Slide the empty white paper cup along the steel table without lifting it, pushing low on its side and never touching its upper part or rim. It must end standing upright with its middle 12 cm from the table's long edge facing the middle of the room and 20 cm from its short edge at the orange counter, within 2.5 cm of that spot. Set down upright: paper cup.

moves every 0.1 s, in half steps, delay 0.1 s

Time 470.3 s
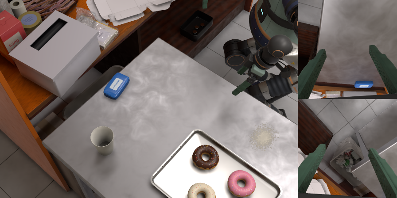C557 R542765539500600500505500400080e572719602 L564777448462592512464498407080e646757425

L450502509484532518500e465524493
L449498514481532518500e460520494
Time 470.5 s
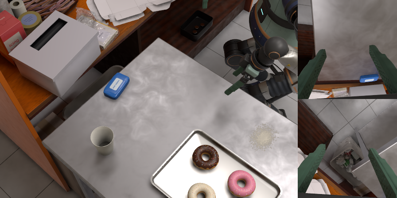C557 R542765539500600500505500400080e573719602 L557777449457589512452488413080e640762424

R500500500 L449492516479532518500e456512498
L449486519476532515500e455508500
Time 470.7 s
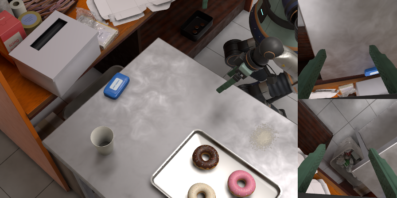C557 R542765539500600500505500400080e573719602 L552777451452587511442479421080e636763424

Re500496500 L449480519473532515500e456498501
L450476521472530517500e459492504
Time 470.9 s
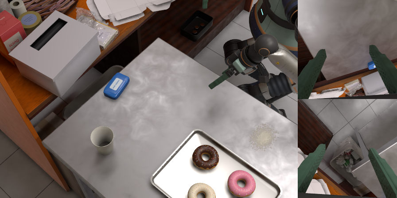C557 R542765539500600500505500400080e573718602 L546775453449585509435469431080e631763424

L449468522466532519500e460484505
L455466522466530517500e465478507
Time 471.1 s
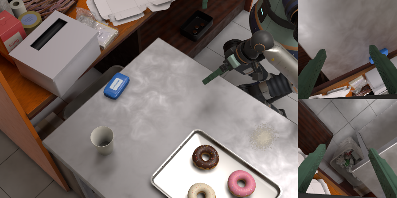C557 R542765539500600500505500400080e573718602 L541772455444583506430457443080e626762424

L462466518466526514500e470474507
L464462515466522514500e473474507
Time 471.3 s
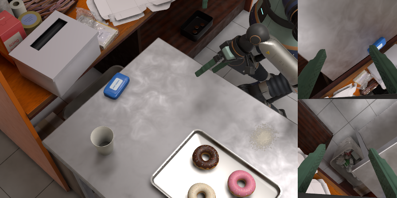C557 R542765539500600500505500400080e573718602 L536769457440580502427446457080e623759425

L467462512466520514500e477470508
L472462511467518512500e484470507
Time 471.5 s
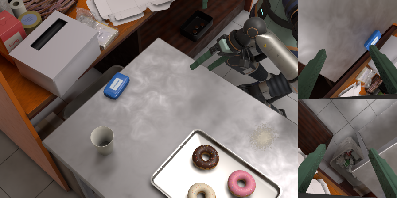C557 R542765540500600500505500400080e573719602 L532764459436577497427438470080e620756426

L476460510469516511500e486468508
L479462507469514511500e489472508
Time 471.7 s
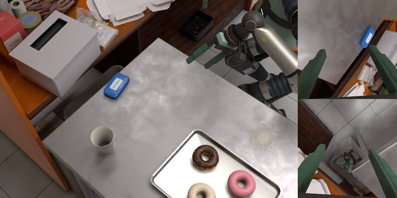C557 R542765539500600500505500400080e573718602 L530761460433574493428433480080e619754426

L484464504472512508500e493474507
L487466504474510508500e491476508
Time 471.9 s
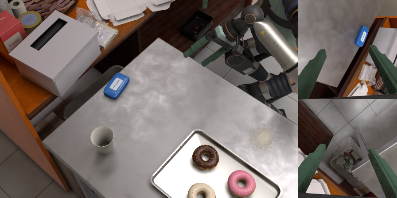C557 R542765540500600500505500400080e573719602 L528757460430570488430429492080e618751427

L489470503477508508500e496478507
L490474501480506505500e500478506
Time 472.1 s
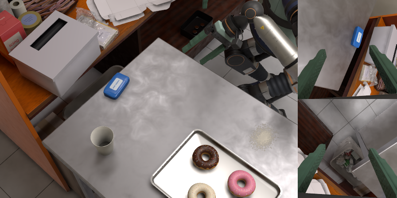C557 R542765539500600500505500400080e573719602 L527753461427567484432426502080e617748428

L494476500483504505500e500482506
L497482500487504504500e497488506
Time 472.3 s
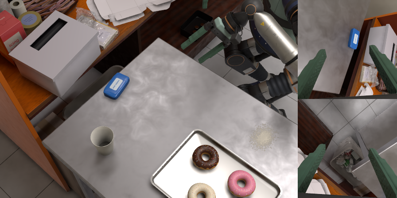C557 R542765539500600500505500400080e573719602 L525750461425563480434425511080e616745429

L497488500490502501500e500490503
L497494500
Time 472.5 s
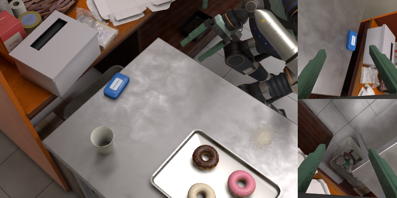C557 R542765540500600500505500400080e573719602 L525748461424561479435425514080e616744429

L499496499499500501500
hold
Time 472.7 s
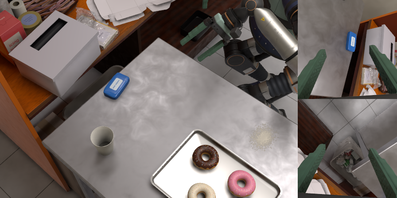C557 R542765540500600500505500400080e573719602 L525748461424561477435425516080e616743430

L500500500
hold
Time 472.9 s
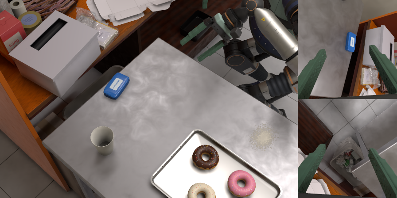C557 R542765539500600500505500400080e573719602 L525747460424560477436425516080e616743430

R501500501 L499502501499500499500
R506496514 L484514507493502496500
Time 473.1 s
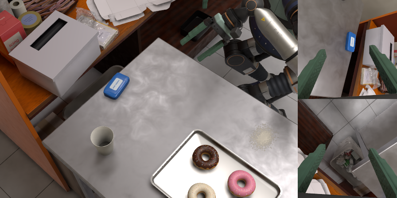C557 R542765540500600500505500400080e573719602 L525747461424560477436425516080e616743430

R512490530 L464528515485502493500
R519486545 L445542524476502490500
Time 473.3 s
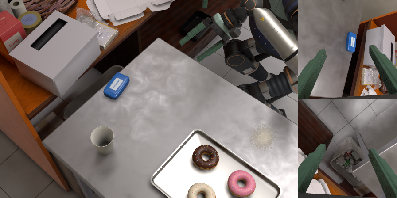C557 R543764542500600500505500400080e573717606 L522749462425561476435427519080e613742431

R525484557 L433552529472502488500
R525482562 L426554533468502487500
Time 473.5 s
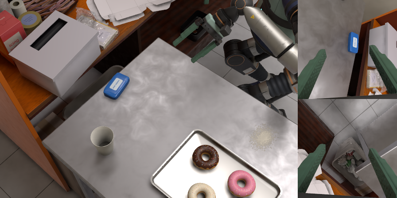C557 R545763547500600500505500400080e574716613 L516754464427562470432432527080e605739435

R526482561 L428554535468502487500
R526482558 L429554536468502487500e423478564
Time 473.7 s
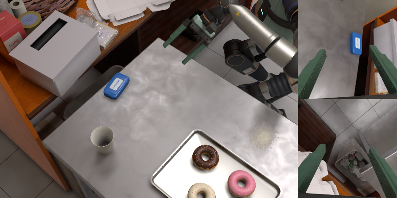C557 R548761554500600499505499400080e575715620 L508760468430561463428440535080e596736442

R522484551 L432550533468504487500
R517488540 L433548532468504487500
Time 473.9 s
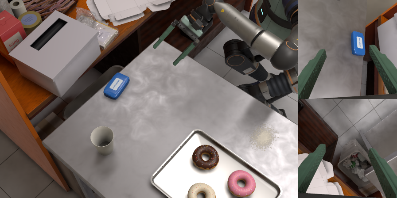C557 R551759560500600499505499400080e577714626 L500766472433560456426448542080e588735449

R511492528 L436550532469502486500
R507496516 L439548529469502486500
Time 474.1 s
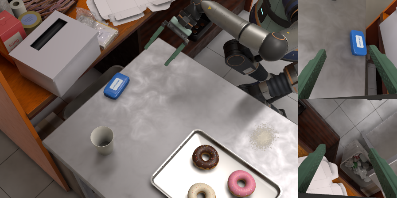C557 R552758563500600499505499400080e578714628 L494770474435558451424455548080e584735453

L443546528468504487500
L446544522468504487500
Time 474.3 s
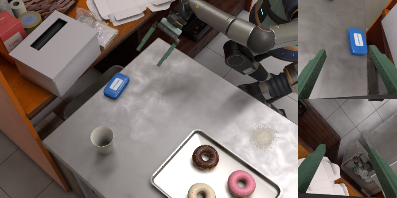C557 R553757565500600499505499400080e578714630 L486776478439555443422468554080e574738466

R500500500 L449542519468502487500
L455540517468502487500
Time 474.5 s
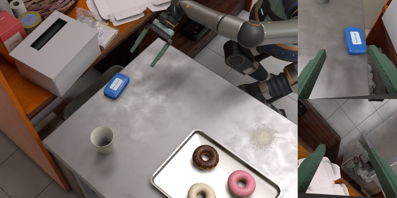C557 R553757565500600500505500400080e578714630 L480781481441551437421479558080e568741475

L460540511469504488500
L465540504476504490500
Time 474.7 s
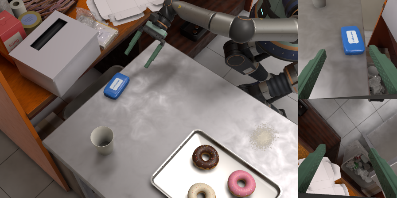C557 R553757565500600500505500400080e578714630 L475785482443546432421490560080e565746483

L466542500485502493500
L473536495492500497500
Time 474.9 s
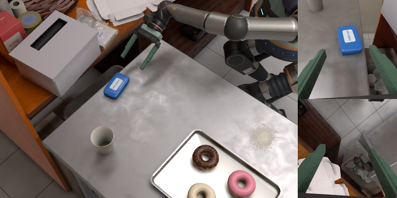C557 R553757565500600500505500400080e578714630 L471790482444542429421498561080e563751488

L485528493
L493516493
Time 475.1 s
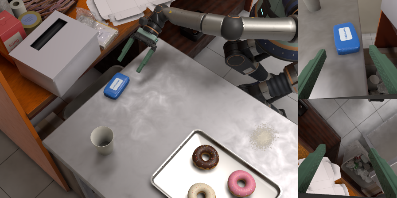C557 R553757565500600500505500400080e578714630 L469793482444541428421501561080e562754490

L497506497
hold
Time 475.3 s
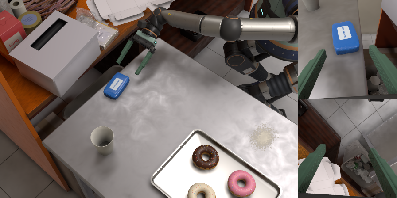C557 R553757565500600500505500400080e578714630 L468795481444541428421500561080e562755490

hold
L493506490
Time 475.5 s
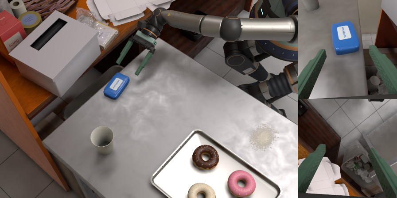C557 R553757565500600500505500400080e578714630 L468795482444541428421500561080e562755490

L487512479500498500500
L483518472500496500500
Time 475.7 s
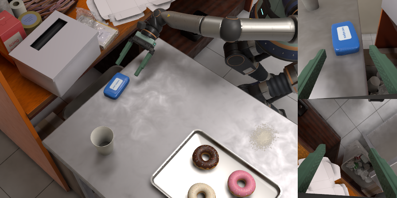C557 R553757565500600500505500400080e578714630 L467796479444541428421500561080e561756490

L482516473
L483516477500498500500
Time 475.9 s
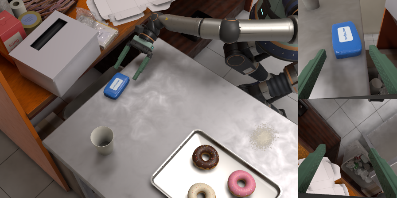C557 R553757565500600500505500400080e578714630 L465798476445541427420500560080e561759491

L486514477
L490510484500498500500
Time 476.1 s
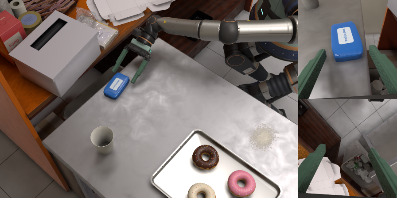C557 R553757565500600500505500400080e578714630 L463799474446541426419500559080e561762493

L493506490
L496502496
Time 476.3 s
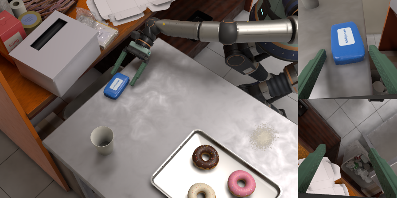C557 R553757565500600500505500400080e578714630 L462800473446541426419500559080e561763494

hold
hold
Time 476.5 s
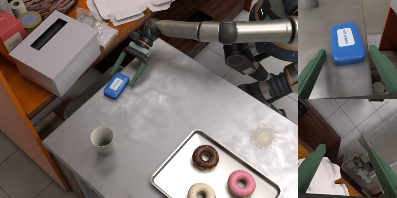C557 R553757565500600500505500400080e578714630 L462800472446541426419500559080e561763494

hold
L501502499500500500492
L501504499500500500466
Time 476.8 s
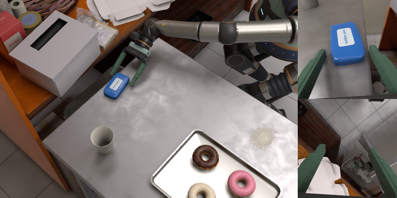C557 R553757565500600500505500400080e578714630 L462800472446541426419500559080e561763494

L500504500
hold
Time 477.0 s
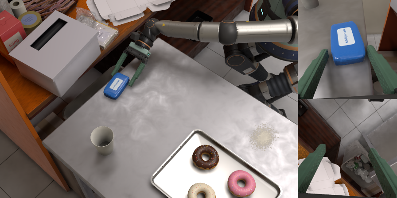C557 R553757565500600500505500400080e578714630 L462801472446541426419500559063e561763494

hold
hold
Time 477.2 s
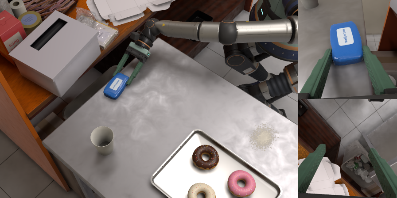C557 R553757565500600500505500400080e578714630 L462801473446541426419500559050e561763494

hold
L501500499
L501490496
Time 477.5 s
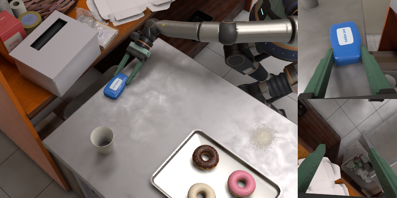C557 R553757565500600500505500400080e578714630 L462801473446541426419500559047e561763494

L500478492501500501500
L496472487507504507500
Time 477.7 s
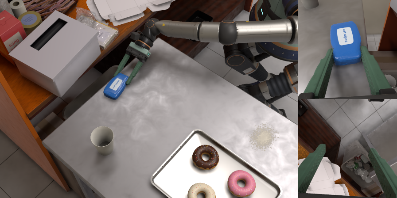C557 R553757565500600500505500400080e578714630 L462799472446541426419500559047e561762492

L493474479513510513500
L490480470511512514500
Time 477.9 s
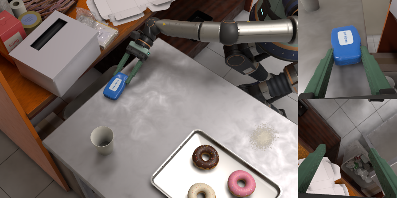C557 R553757565500600500505500400080e578714630 L462796470443541429421495561047e562758486

hold
hold
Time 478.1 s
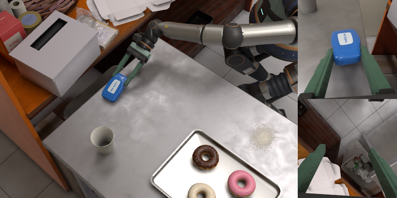C557 R553757565500600500505500400080e578714630 L461795468439541432423490563047e563757483

hold
hold
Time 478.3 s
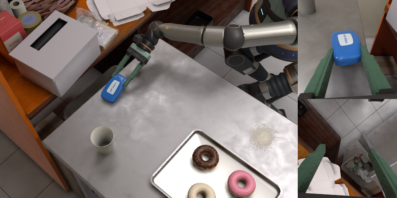C557 R553757565500600500505500400080e578714630 L461795467438541433424489564047e563757482

L500504500500500500490
L500508500
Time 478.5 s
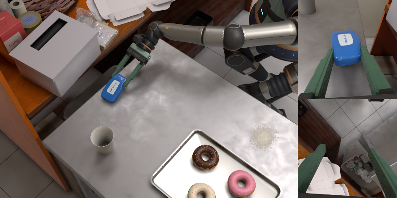C557 R553757565500600500505500400080e578714630 L461795467438541433424489564046e563757482

L500514500
L499516499500500500497
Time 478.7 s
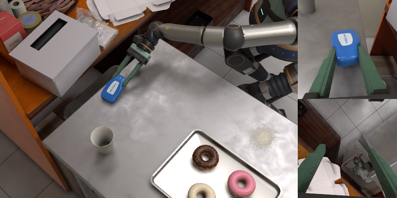C557 R553757565500600500505500400080e578714630 L461796467438541433424489564037e563757482

L494510489501502501500
L490502473503506503500
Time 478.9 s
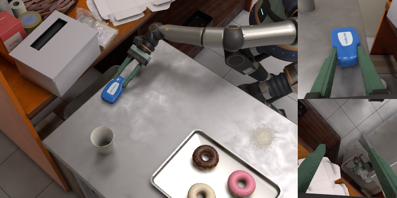C557 R553757565500600500505500400080e578714630 L460798467438541433424489564035e563758481

L488500459506508506500
L488500462506508506500
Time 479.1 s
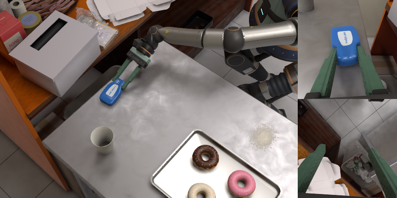C557 R553757565500600500505500400080e578714630 L459798463436541435426487566035e564758478

L492500480
L497500497
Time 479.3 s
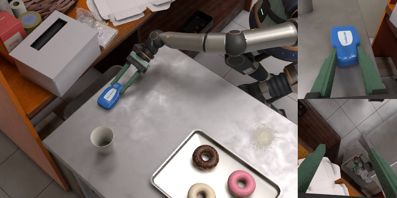C557 R553757565500600500505500400080e578714630 L458798460434541437427484567035e564758476

hold
L500500500
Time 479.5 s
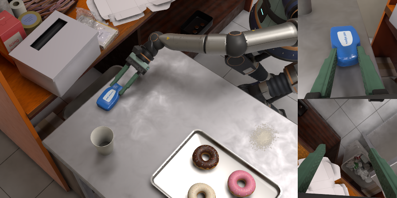C557 R553757565500600500505500400080e578714630 L458798460433541438428484567035e564758476

L496500490501502501500
L492500477503504503500
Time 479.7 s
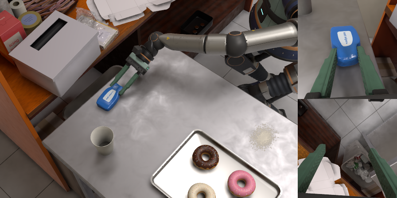C557 R553757565500600500505500400080e578714630 L457798459433541439428484568035e564759475

L489500460504508504500
L485500448507512507500
